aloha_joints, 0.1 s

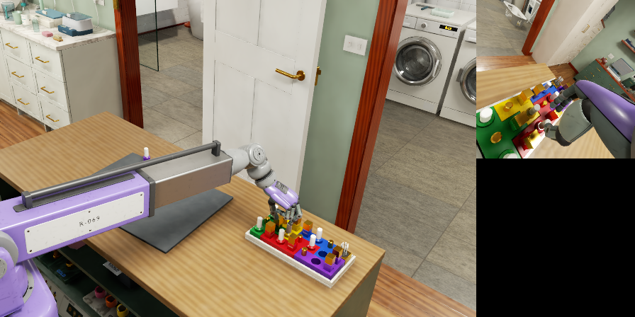R joints -3 85 218 -34 -67 67, 823 -50 123, 1 0 -100, 56 -83 1, 30, tips 15 25 122, 24 70 123, 7 70 123, -8 32 78, -18 32 70. Torso joints 702. Base. Camera 9 -794 982, 55 66 -52, 78 -62 5
[-0.048, 1.486, 0.218, -0.592, -1.171, 1.175, 0.33, 0.015, 0.025, 0.122, 0.024, 0.070, 0.123, 0.007, 0.070, 0.123, -0.008, 0.032, 0.078, -0.018, 0.032, 0.070, 0.702, 0.000, 0.000, 0.000]

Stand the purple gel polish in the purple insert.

[-0.114, 1.486, 0.205, -0.568, -1.142, 1.122, 0.33, 0.015, 0.024, 0.122, 0.024, 0.070, 0.123, 0.007, 0.071, 0.123, -0.008, 0.032, 0.077, -0.018, 0.032, 0.071, 0.702, 0.000, 0.000, 0.000]
